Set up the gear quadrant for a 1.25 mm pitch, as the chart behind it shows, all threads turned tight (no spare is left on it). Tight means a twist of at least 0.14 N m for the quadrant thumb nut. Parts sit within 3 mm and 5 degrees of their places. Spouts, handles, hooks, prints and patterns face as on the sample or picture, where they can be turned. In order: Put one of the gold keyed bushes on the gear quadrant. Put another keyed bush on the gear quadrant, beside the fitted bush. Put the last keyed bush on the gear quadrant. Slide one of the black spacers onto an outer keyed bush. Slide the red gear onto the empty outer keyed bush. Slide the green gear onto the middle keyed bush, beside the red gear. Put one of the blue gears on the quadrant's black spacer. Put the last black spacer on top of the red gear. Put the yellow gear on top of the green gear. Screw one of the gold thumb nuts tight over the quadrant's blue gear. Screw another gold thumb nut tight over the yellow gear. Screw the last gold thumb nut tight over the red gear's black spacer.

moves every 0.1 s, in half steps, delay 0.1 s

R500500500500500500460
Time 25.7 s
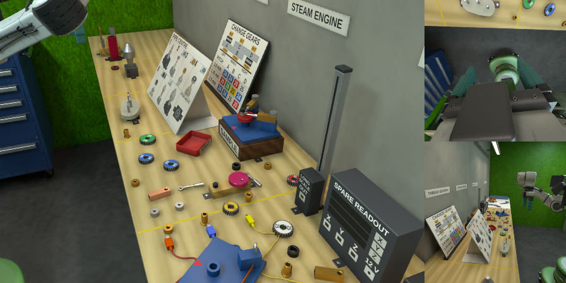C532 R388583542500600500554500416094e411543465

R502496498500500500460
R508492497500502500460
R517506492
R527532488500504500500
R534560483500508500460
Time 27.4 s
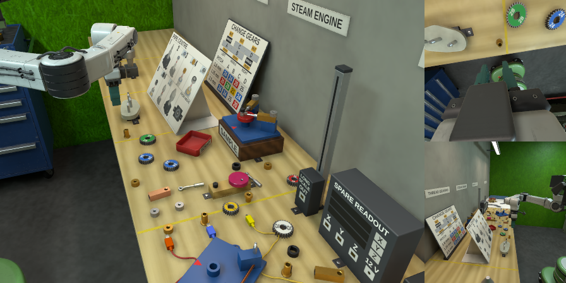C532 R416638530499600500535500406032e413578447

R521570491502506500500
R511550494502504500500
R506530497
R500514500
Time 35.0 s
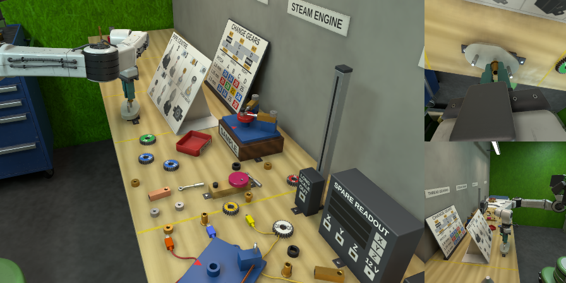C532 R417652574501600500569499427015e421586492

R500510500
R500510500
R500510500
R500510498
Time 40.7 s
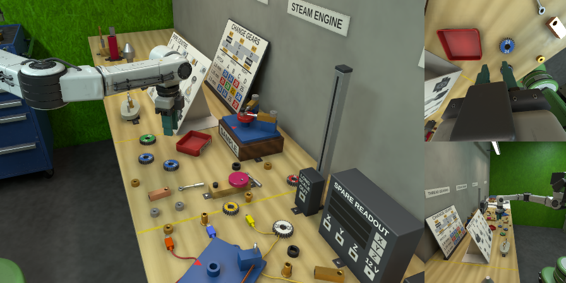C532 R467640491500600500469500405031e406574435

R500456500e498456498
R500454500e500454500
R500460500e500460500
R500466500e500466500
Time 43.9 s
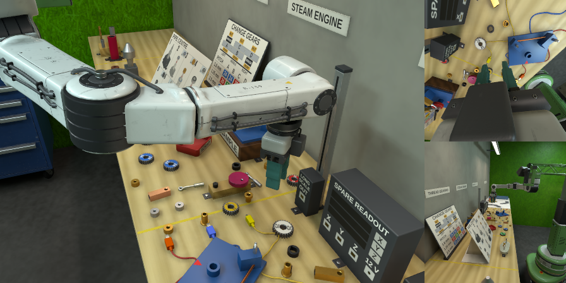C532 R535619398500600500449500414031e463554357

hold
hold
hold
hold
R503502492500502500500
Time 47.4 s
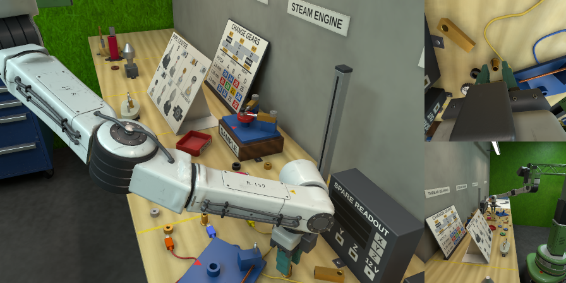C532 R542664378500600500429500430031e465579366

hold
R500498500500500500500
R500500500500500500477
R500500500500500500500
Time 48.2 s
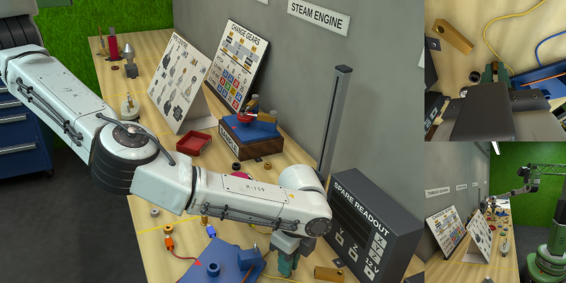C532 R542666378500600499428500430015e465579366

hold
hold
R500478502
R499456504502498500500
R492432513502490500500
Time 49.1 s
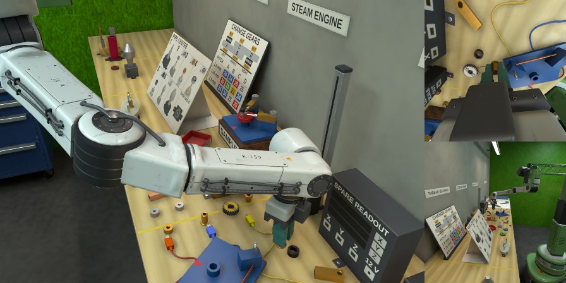C532 R536648387501600500438500421015e462570359

R437480600500474502500
R436492604500474502500
R436496604500474500500
R434498604500476500500
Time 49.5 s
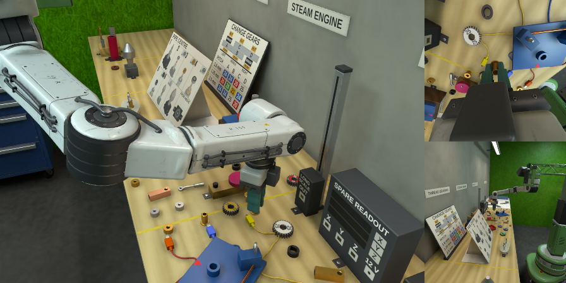C532 R522643410501600499456500410015e461567357

R434498604502476502500e519508522
R436496604500474502500e524510527
R436496604500474500500
R436498604500476500500
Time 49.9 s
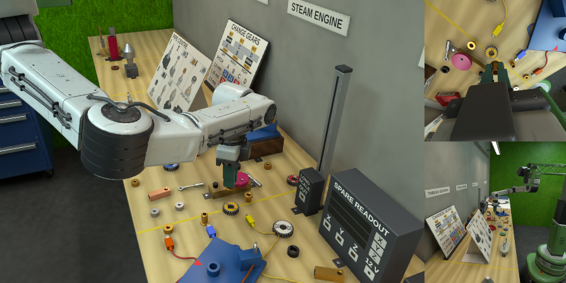C532 R509643430500600500472500404015e464568361

R436496604500476502500
R436496602500474502500
R436498602500474500500e541514565
R438498602502476500500
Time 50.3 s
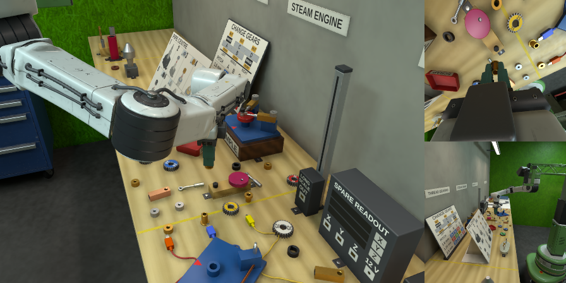C532 R494643454500600499492499400015e475569375

R438496604502476500500
R436496604500474500500
R436496604500474500500
R436496602500474500500e531514605
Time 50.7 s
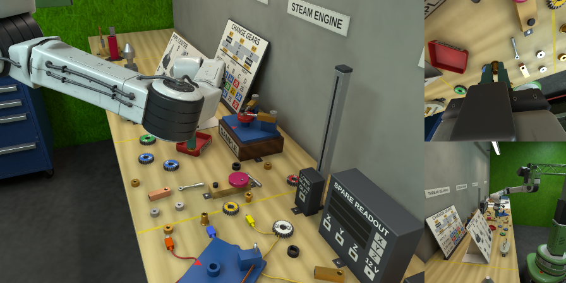C532 R482642474500600500508500400015e482570389

R436496602500476500500
R436498604500476500500
R436498604502474502500
R436496602502474502500
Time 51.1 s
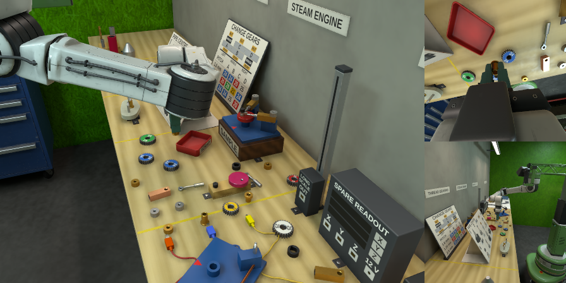C532 R467642498500600500529500404015e488572419

R436496602500476500500e494508618
R436496604500476500500e487508619
R436496604502474500500e478504618
R438496602502474500500e472498615
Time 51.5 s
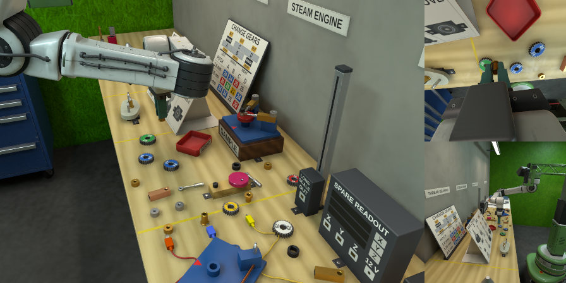C532 R455641518500600499544500410015e487573439

R436496602502474500500e464498614
R436496602500476500500e455494613
R436496602500476500500e448496606
R438496604502474500500
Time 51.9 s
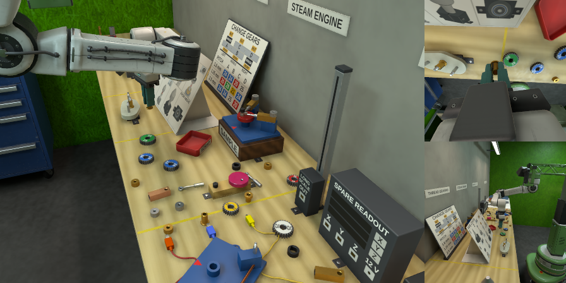C532 R439640542500600499562499421015e476573469

R438498602502474500500
R438496604502476500500
R436496604502476500500
R436500604502474500500
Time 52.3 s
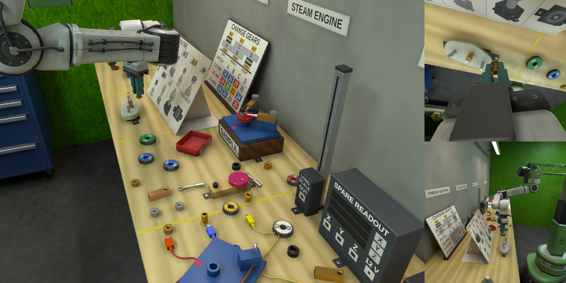C532 R428640561500600499574500432015e465571485

R439506599502474500500
R446516588502478500500
R458524573502482500500
R476528544502488500500
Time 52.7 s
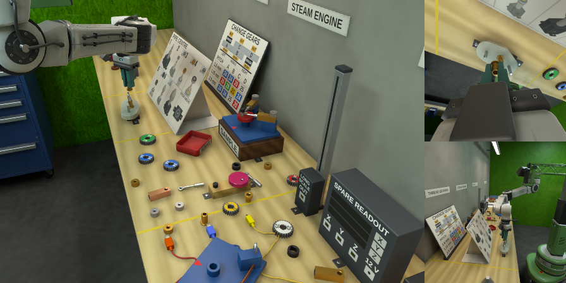C532 R414643583500600499585500447015e439570505

R491524520502492500500
R501514504
R502506500
hold
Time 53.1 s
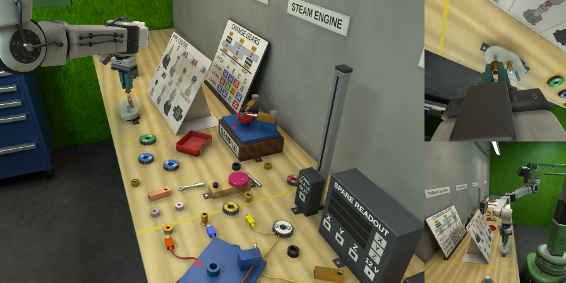C532 R413646585500600500587500451015e434572507

R500500500
hold
R500498500
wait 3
R500500500
R500502498
R500506498
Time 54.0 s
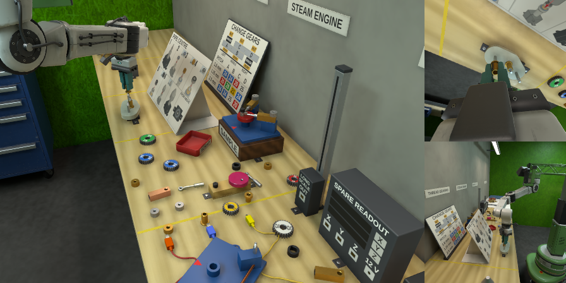C532 R413647585500600500587500450015e434572507

R500510500
R500512500
R498510498
R498510498
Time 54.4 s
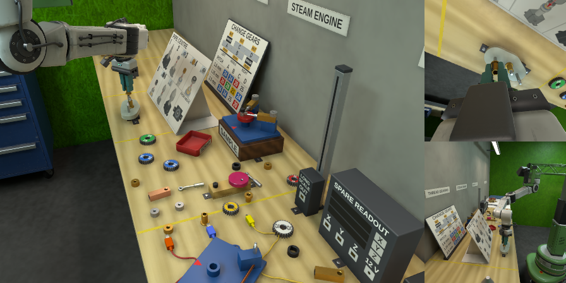C532 R413649585500600500587500450015e434573507

R500510500
R500512500
R500512500
R500512500
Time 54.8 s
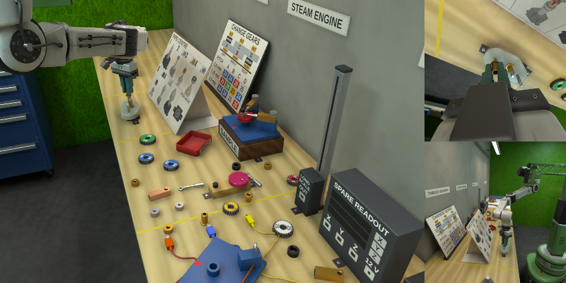C532 R412651585500600500587500450015e433574507

R500510500
R500510500
R500510500
R502510500
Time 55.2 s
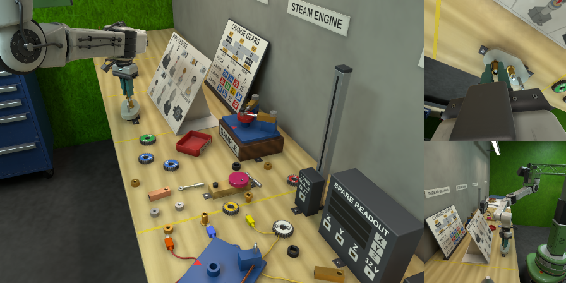C532 R412654585500600500587500450015e431575507

R502510500
R500512500
R500512500
R500512500
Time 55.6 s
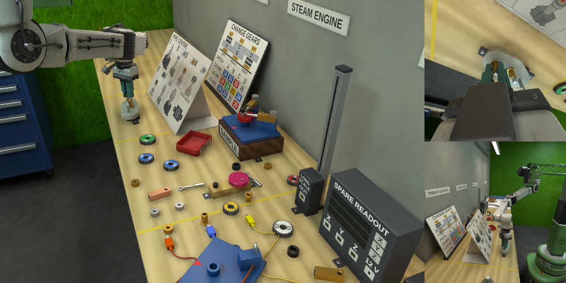C532 R412656585500600500587500450015e431576507

R500510500
R500506500
R500502500
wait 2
R502500500500500500510
R502500500500500500508
hold
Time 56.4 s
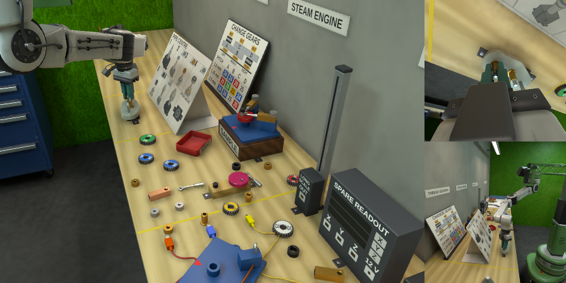C532 R412658585500600500587500450015e430577507

hold
R500500500
hold
hold
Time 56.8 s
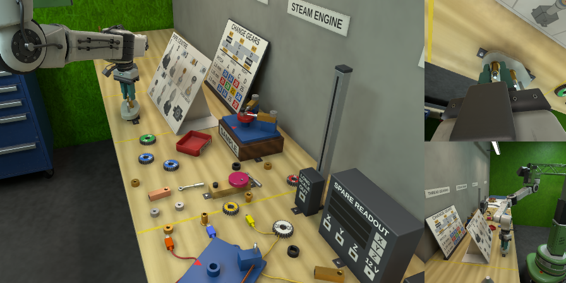C532 R413658585500600500587500450023e430577507

hold
R500482500
R500464500500500500508
R501446496500504500500
R506438487500508500500
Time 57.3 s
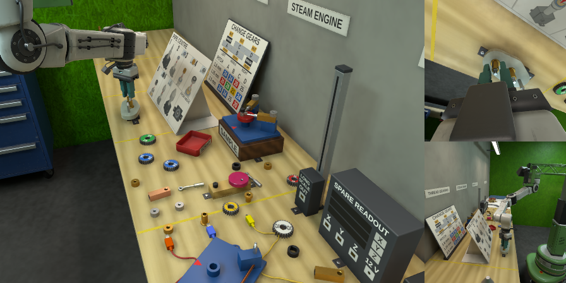C532 R413653585500600500587500450023e433574507

R521446461500516500500
R535464430498524500500e595498446
R544482409498530500500e603508431
R547492401500534500500
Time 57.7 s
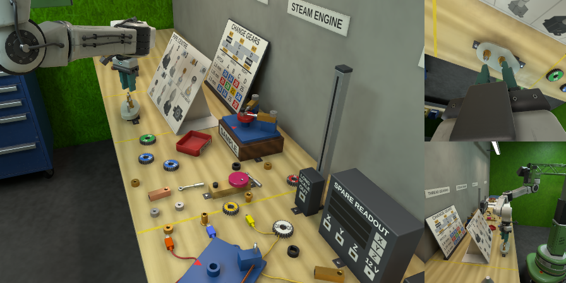C532 R418644575500600500579500439031e451572497

R550500396500534500500
R550504396498534500500
R548504396498534500500
R548504398498534502500
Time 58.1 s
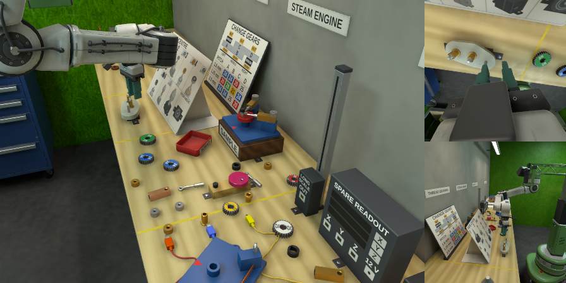C532 R428643553501600501562500421031e469574479

R550504396498532502500e559518401
R550504396498532500500
R548504398500534500500
R548504398500534500500
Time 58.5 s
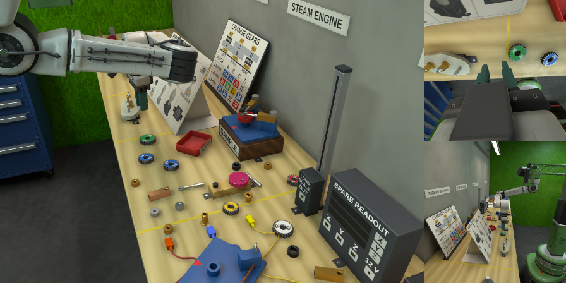C532 R437644534500600500544500410031e479576463

R548504398498534500500
R550502398498534500500
R550502400498532500500e516510385
R548502398498532500500e509508382
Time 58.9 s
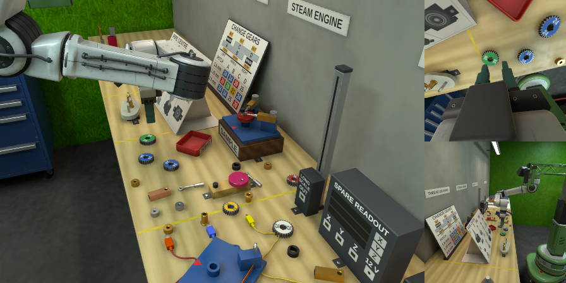C532 R448645513500600501520501402031e486577440

R546504399500534500500e501502381
R548502398500534500500e493498380
R550502400498532500500
R550502400498532500500
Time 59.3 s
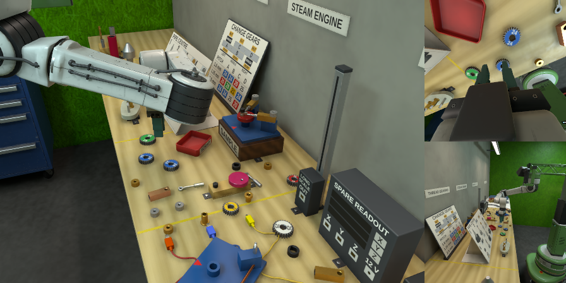C532 R460645489500600501492501400031e486577407

R548504398500532500500
R548502398500534500500e461490384
R548502398498534500500e454492391
R549502400498532500500e451486398
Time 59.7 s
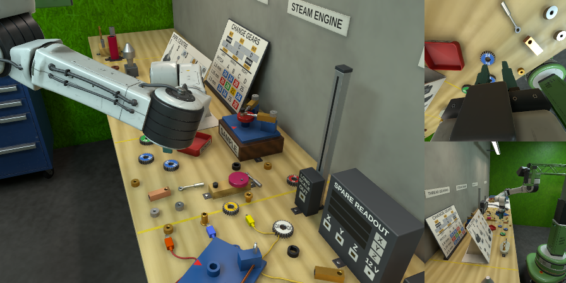C532 R470646467500600500468500405031e478575383

R549502400500532500500e444488405
R548502398500534500500
R548504398500534500500
R550504398500532500500
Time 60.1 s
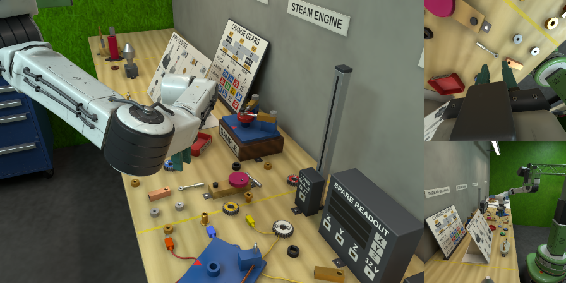C532 R479647448500600500449500414031e469573367

R550508400498532500500
R547512402498532500500e444498449
R539522418500528500500
R530530437500524498500
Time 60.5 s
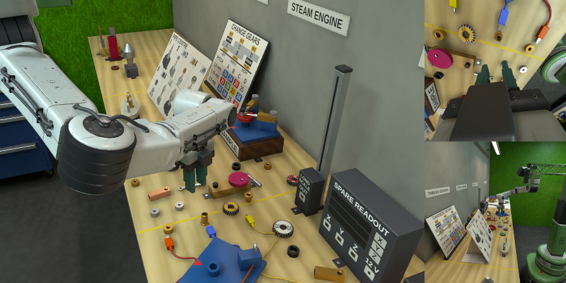C532 R490649427500600500430500429031e456570354

R517528465500516498500
R506522487500508500500
R502512498
hold
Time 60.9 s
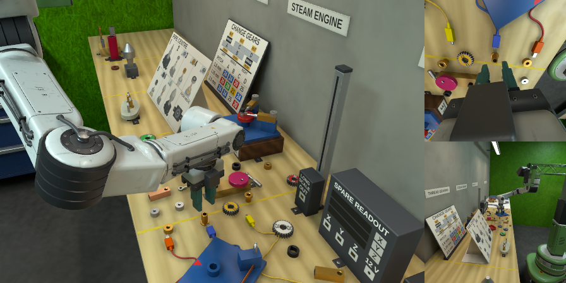C532 R494655418500600500422500438031e451573351

hold
hold
R500510502
R502524502
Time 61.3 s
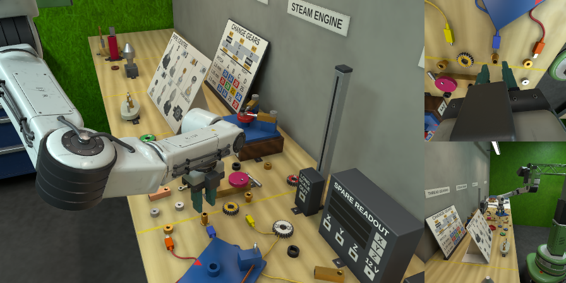C532 R494656418500600500422500438031e451574351

R502534500
R500536498
R500534500
R500528500
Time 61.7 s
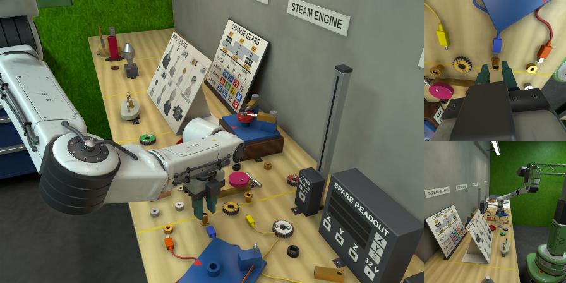C532 R495662418500600500422500438031e451576352

R500518500
hold
hold
R500498500500500500477
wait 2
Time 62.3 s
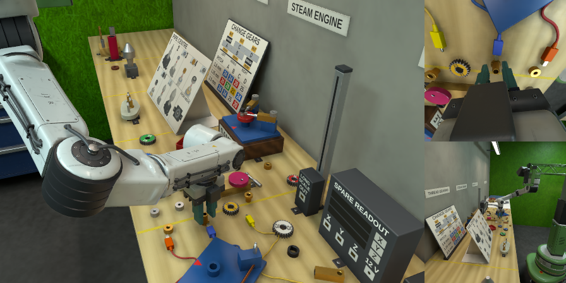C532 R495665418500600500422500438031e452579353

hold
hold
hold
hold
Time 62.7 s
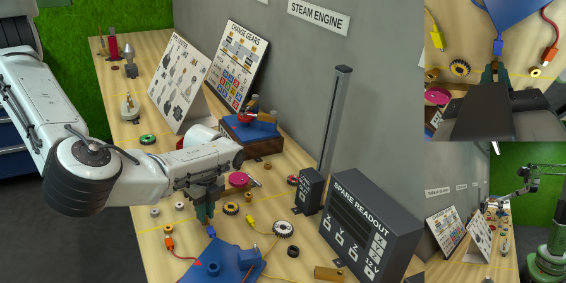C532 R495665418500600500422500438015e452579353

hold
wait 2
R500482500e497496496
R498462500e497486492
R495438507500498500500e503470492
